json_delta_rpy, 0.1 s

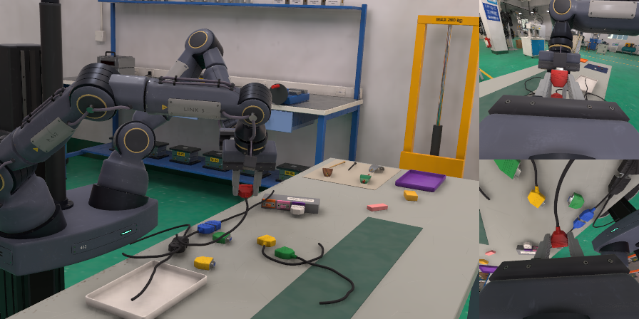R 538 79 119, -27 32 -91, -76 -64 0, 33. L 503 121 200, 64 -77 0, -77 -64 0, 33. Camera 1237 -935 480, -56 79 -23, 81 59 4

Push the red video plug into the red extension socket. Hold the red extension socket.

{"right": {"position": {"x": 0.7, "y": 0.1, "z": 1.2}, "rotation": {"roll": 2.4, "pitch": -1.8, "yaw": 0.5}, "grip": 0.00}, "left": {"position": {"x": -0.3, "y": -0.3, "z": -0.3}, "rotation": {"roll": -1.7, "pitch": 2.7, "yaw": -0.3}, "grip": 0.00}}
